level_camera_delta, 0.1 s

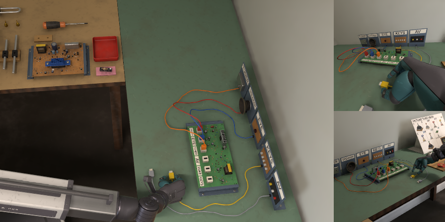R 113 1355 574, -10 70 71, 99 -1 15, 14, tips 15 24 122, 15 71 123, 6 36 87, -9 31 78, -19 32 70. Base. Camera 1396, 6 84 54, 100 -7 0

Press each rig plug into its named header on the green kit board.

R500500500500500500499t500500500i500500501m499500499r500500500l501500500 B500500500
